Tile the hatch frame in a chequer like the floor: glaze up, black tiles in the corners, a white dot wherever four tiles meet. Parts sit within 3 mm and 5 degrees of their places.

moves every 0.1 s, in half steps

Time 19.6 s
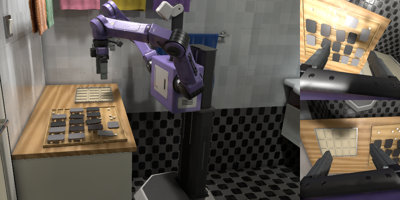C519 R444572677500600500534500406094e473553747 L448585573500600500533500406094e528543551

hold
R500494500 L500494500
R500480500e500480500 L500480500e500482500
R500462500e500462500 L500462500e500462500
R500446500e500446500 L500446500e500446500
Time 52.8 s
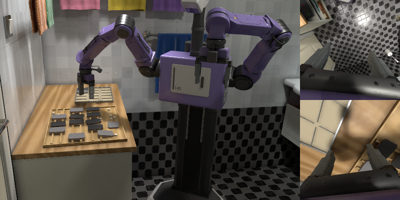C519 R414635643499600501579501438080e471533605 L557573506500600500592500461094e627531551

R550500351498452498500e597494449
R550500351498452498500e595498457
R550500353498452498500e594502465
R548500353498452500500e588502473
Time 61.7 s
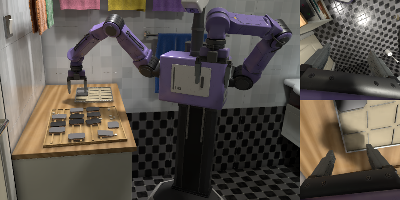C519 R397635660499600500598501520079e457534622 L557573506500600500592500461094e627531551

R504500344e545500427
R504500344498498500500e543504431
R504500344
R502500344
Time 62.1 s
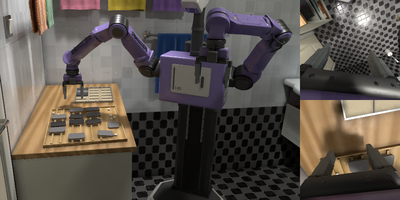C519 R398635635499600500598501520079e464534610 L557573506500600500592500461094e627531551

R502500344
R502500344498498498500e533520444
R502500344
R502500344
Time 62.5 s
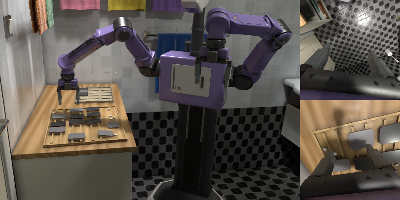C519 R398635610500600500598500521079e470537601 L557573506500600500592500461094e627531551

R504500346500498500500
R504500346e519534454
R504500346e515538456
R504504344498498500500e507544458
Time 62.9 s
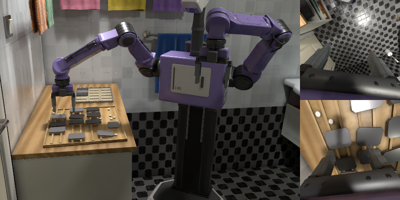C519 R398635586500600500598500522079e473542593 L557573506500600500592500461094e627531551

R502508346e499546462
R502512360e494548466
R502514380498498500500e490546472
R503518410
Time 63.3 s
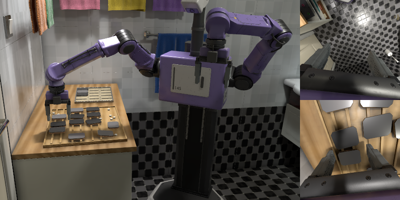C519 R399636563500600500597500522079e472549588 L557573506500600500592500461094e627531551

R501518438
R499520464
R500520484
R500516494
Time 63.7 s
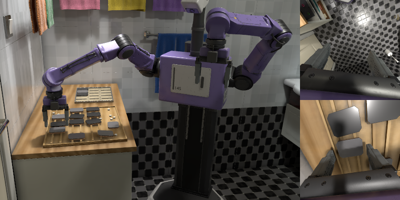C519 R399639555500600500597500523079e471554586 L557573506500600500592500461094e627531551

hold
hold
hold
R500512502
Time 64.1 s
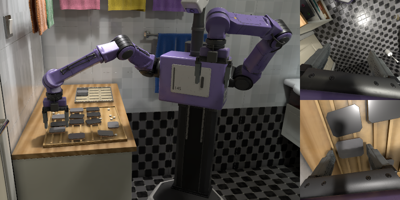C519 R399641555500600499597500523079e471554586 L557573506500600500592500461094e627531551

R500522502
R500526502
R500520500
R500512500
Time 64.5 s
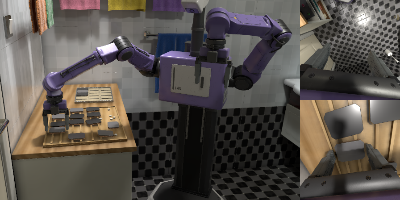C519 R399644555500600499597500523079e470556585 L557573506500600500592500461094e627531551

R500506500
hold
R500500500502500500492
hold
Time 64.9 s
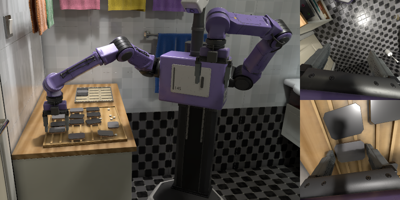C519 R399645555500600500597500523071e470556585 L557573506500600500592500461094e627531551

hold
R500500500500500500492
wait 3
R500500500500500500492
hold
hold
R500486500
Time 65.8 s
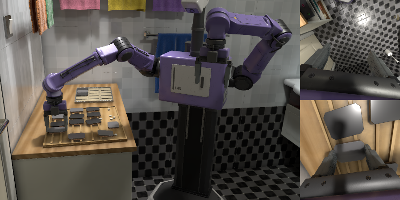C519 R399645555500600500597500523069e470556585 L557573506500600500592500461094e627531551

R500472504
R500460516
R503456536e514468512
R501458570e518456518
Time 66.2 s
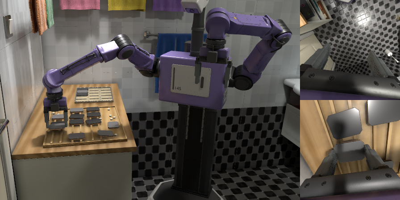C519 R399640557500600500597500523069e471553586 L557573506500600500592500461094e627531551

R501464604500502500500e518448526
R502474630e514444532
R502484646e509448536
R502492652500502500500e503454538
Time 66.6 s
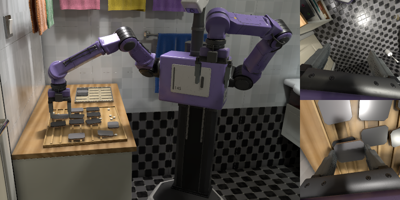C519 R399635575499600500597501522069e473544591 L557573506500600500592500461094e627531551

R504498654e495460540
R504500654e489464542
R502500654e483468544
R502500654502502500500e479472546
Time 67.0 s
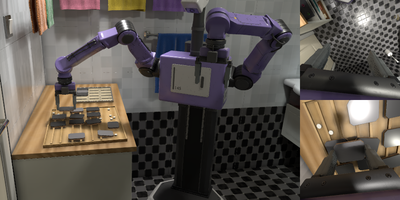C519 R399635599499600499598501522069e472538598 L557573506500600500592500461094e627531551

R502500654e475476550
R502500652e471478552
R504500652500502498500e467482556
R502500652e463484559
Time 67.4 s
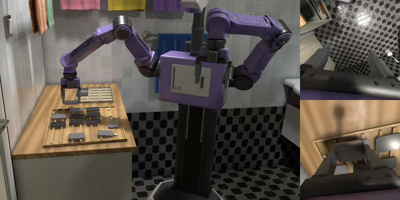C519 R399635623500600499598501521069e467534606 L557573506500600500592500461094e627531551

R502500654500502500500e461488563
R502500654e461492565
R502502654502502500500e459496569
R504506654502502500500e455502571
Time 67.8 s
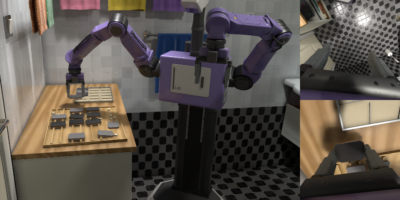C519 R399635648500600499598501520069e461533617 L557573506500600500592500461094e627531551

R502510652502502500500e453508575
R502518638e455512573
R502524620e459518567
R501530590
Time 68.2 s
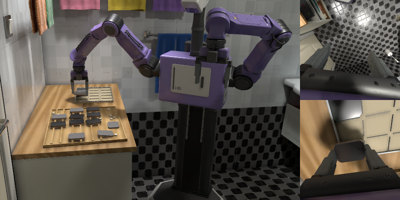C519 R400637670500600499598500519069e454534629 L557573506500600500592500461094e627531551

R501532562
R500530534
R500526516
hold
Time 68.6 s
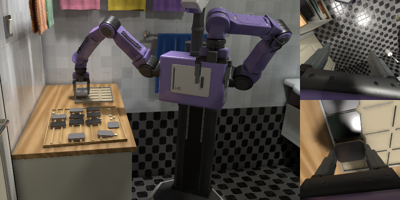C519 R400642678500600499598500519069e450537634 L557573506500600500592500461094e627531551

R500508502500502500500
hold
hold
R500500500
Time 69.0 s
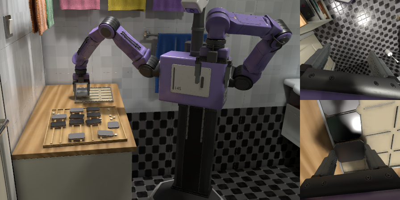C519 R400643679500600499598500518069e449537634 L557573506500600500592500461094e627531551

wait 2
R500506498
R500510498502500500500
R500512498
R500512500502498500510
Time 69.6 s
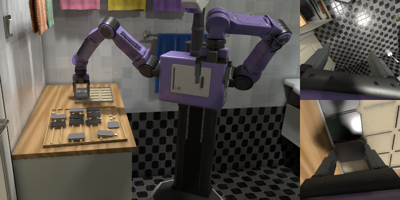C519 R399645678500600500598500518069e449538634 L557573506500600500592500461094e627531551

hold
hold
hold
hold
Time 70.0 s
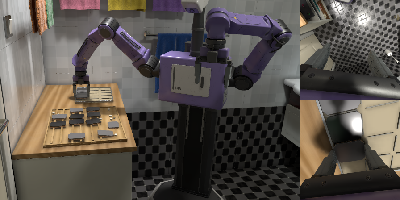C519 R400646678500600500598500519073e448538634 L557573506500600500592500461094e627531551

hold
hold
hold
R500486500
R500472498500502500492
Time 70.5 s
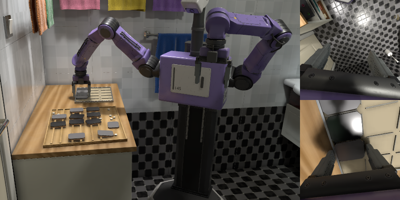C519 R399645678500600500598500519075e448538634 L557573506500600500592500461094e627531551

R500456486500506500500
R500450470500512500492
R499452440500524500500e531482446
R497460410500534500500e535488427
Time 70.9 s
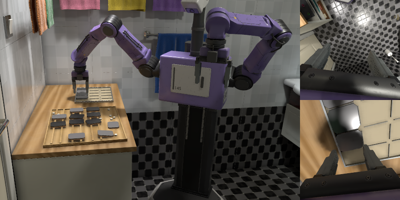C519 R399637673500600500599500511063e452535630 L557573506500600500592500461094e627531551

R494472384498544500500e537494417
R494484372498548500500e537500417
R496494368498550500500e537506419
R496498368500552500500e537510421
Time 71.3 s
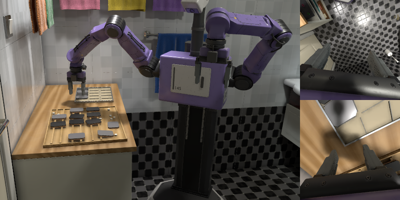C519 R398635653499600500599501485063e458535617 L557573506500600500592500461094e627531551

R496500366500552500500e537514425
R494500366498552500500e537516429
R494500366498552500500e535520435
R494500366498552500500e535522439
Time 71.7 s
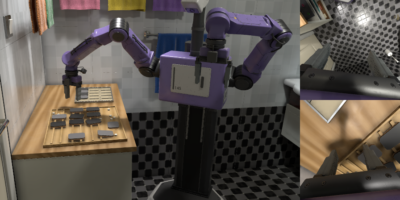C519 R397635632499600500590501457063e464537605 L557573506500600500592500461094e627531551

R494500366498552500500e535524443
R496500366498552500500e533524448
R496500366498552500500e529526452
R496500366498550500500e525528456
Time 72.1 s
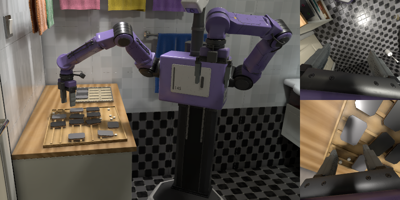C519 R397635610499600500575501434063e470541596 L557573506500600500592500461094e627531551

R494500366498550500500e521530460
R494502368500552500500e517532462
R494504366500552500500e514534466
R496508368500552500500e508538468
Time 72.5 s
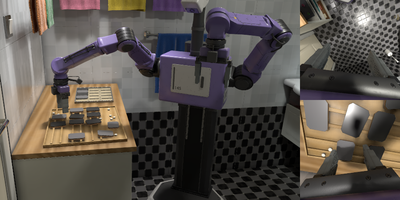C519 R396635589499600501553501416063e473546589 L557573506500600500592500461094e627531551

R496512380498546500500e504538472
R497514396498542500500e500536476
R497518422498532500500
R499520446498522500500
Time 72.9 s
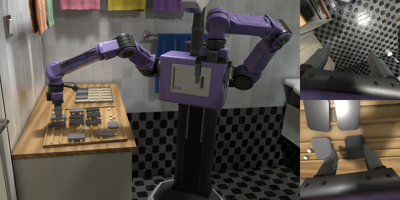C519 R395637573500600501534501406063e473552585 L557573506500600500592500461094e627531551

R500522470
R500522486
hold
hold
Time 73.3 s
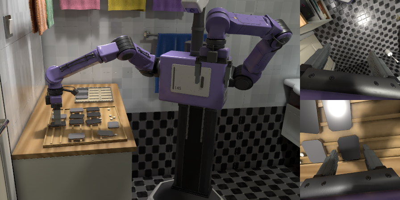C519 R395641571499600500530500405063e472555584 L557573506500600500592500461094e627531551

R500502500
hold
hold
R500510502
R500520502500502498500
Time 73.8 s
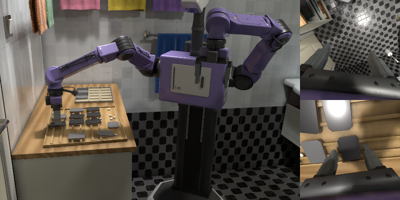C519 R395641571499600500531500405063e472555584 L557573506500600500592500461094e627531551

R500524502
R500520500
R500512500500500500500
hold
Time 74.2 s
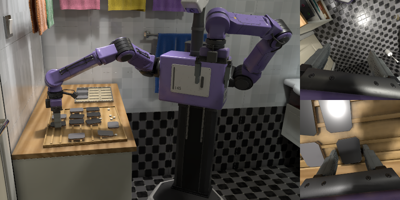C519 R395644571500600500530500405063e471556584 L557573506500600500592500461094e627531551

hold
R500500500500500500492
hold
hold
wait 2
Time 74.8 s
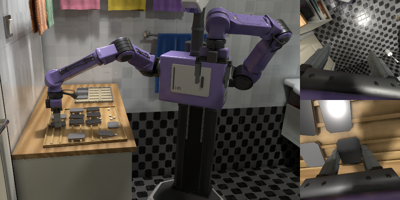C519 R395645571500600500530500405055e471556584 L557573506500600500592500461094e627531551

R502500502500500500492
hold
hold
R500500500
R500500500500500500492
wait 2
R500486500
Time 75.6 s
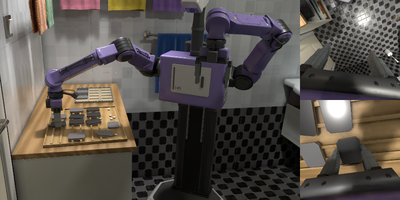C519 R395645571500600500530500405052e471556584 L557573506500600500592500461094e627531551

R500472502
R500460514
R502456532e514476508
R505458566500502500500
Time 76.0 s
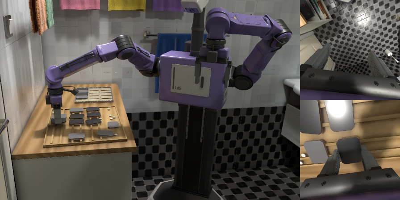C519 R395640573500600500530500405052e472553585 L557573506500600500592500461094e627531551

R507464598500504500500
R510474624
R512484638500506500500e502464524
R512494644e496470524
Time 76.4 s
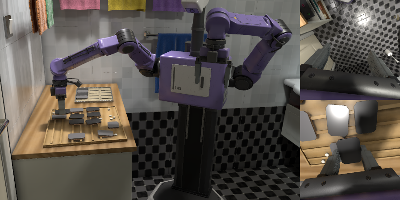C519 R396635590500600500528500404052e474547589 L557573506500600500592500461094e627531551

R512498646502506500500e488476526
R512500644502506500500e482478530
R514500646502506500500e476480534
R512500646e471480536
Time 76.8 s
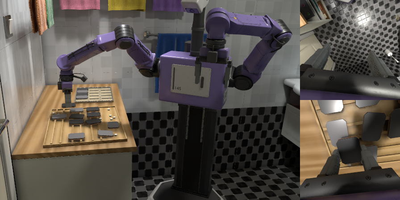C519 R398635613500600500525500403052e471543593 L557573506500600500592500461094e627531551

R512500646502506500500e465482541
R512500644e461486543
R512502644502506500500e457490547
R512506644e453494553
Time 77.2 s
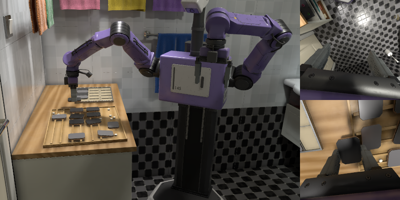C519 R400635636500600500522500403052e465540600 L557573506500600500592500461094e627531551

R512510644500506500500e447498557
R512518632
R510524614500504500500
R507530586502504500500
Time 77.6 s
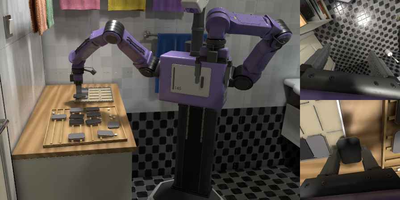C519 R401637657500600499520499402052e456540610 L557573506500600500592500461094e627531551

R505532558
R502530532
R502526514
hold
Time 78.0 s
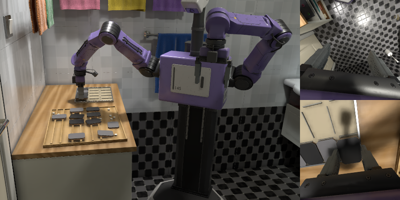C519 R402642664500600500519500402052e452542614 L557573506500600500592500461094e627531551

R502508502
hold
hold
R500500500
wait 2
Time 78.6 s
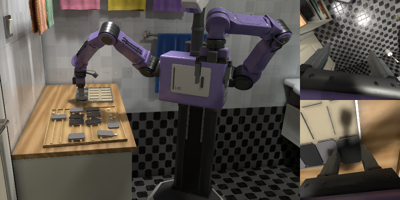C519 R402643665500600500518500402052e451542614 L557573506500600500592500461094e627531551

R500506500
R500510498
R500512498
R500512500498500500510
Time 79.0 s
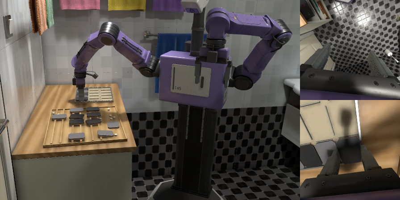C519 R402645665500600500518500402053e451543615 L557573506500600500592500461094e627531551

R500508500
hold
hold
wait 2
R500486500e506500492
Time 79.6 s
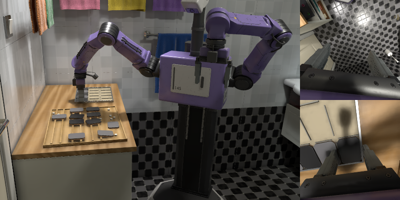C519 R402646665500600500518500402062e450543615 L557573506500600500592500461094e627531551

R500472498
R502458486
R506450468
R513452436
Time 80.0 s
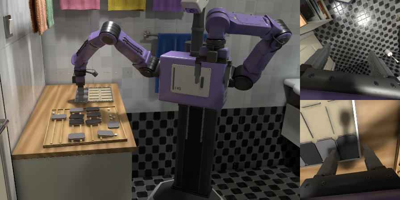C519 R402641663500600500518500402062e453541613 L557573506500600500592500461094e627531551

R517458404500498500500
R522472380e573486431
R524484368e577494427
R526494364e577500431
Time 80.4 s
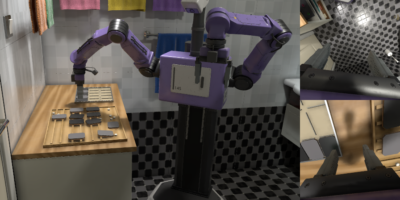C519 R405635646499600500519500402062e464539603 L557573506500600500592500461094e627531551

R526498362500498500500e577504439
R526500362e575506447
R526500360e573508453
R526500360e569510459
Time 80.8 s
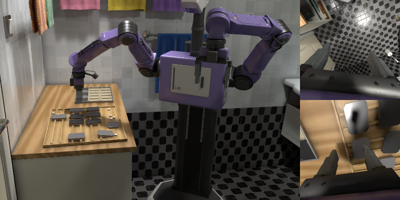C519 R409635624499600500520501402062e477539594 L557573506500600500592500461094e627531551

R526500358e565512463
R526500360e560514467
R524500360500498500500e556516469
R524500360e544508481
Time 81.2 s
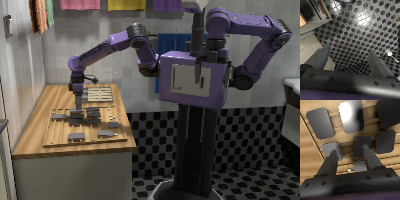C519 R413635602499600501520501402062e487542588 L557573506500600500592500461094e627531551

R526500360e530494498
R526500360498498498500e512482514
R526500360e498478520
R524500360498498500500e494488512
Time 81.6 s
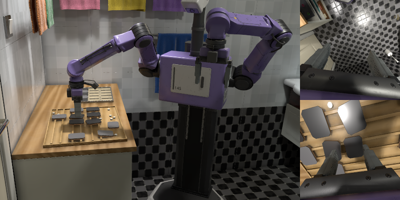C519 R417635580500600501521501402062e491540588 L557573506500600500592500461094e627531551

R524500358e494504498
R524502358e490514490
R524506362498498500500e488524482
R522510374
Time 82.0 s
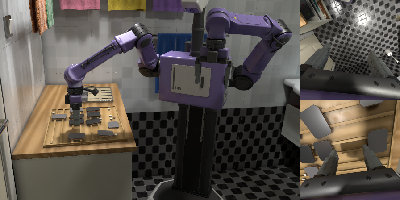C519 R421635557499600501522501402062e489542587 L557573506500600500592500461094e627531551

R520514390
R517516418
R511520444
R506522468
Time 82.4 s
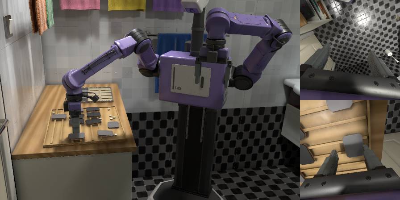C519 R424638542499600501522501403062e488547583 L557573506500600500592500461094e627531551

R502522486
R500516496
hold
hold
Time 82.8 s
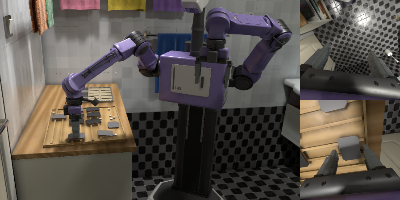C519 R424641540500600500522500403062e487549582 L557573506500600500592500461094e627531551

R500500500
hold
hold
R500510500500498500500
R500518500500496500500
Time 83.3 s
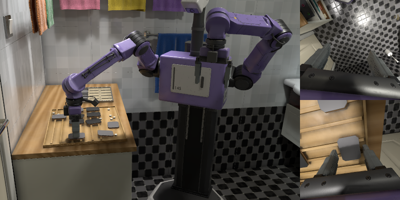C519 R424641540499600500523500403062e487549582 L557573506500600500592500461094e627531551

R500522500
R500520500
hold
hold
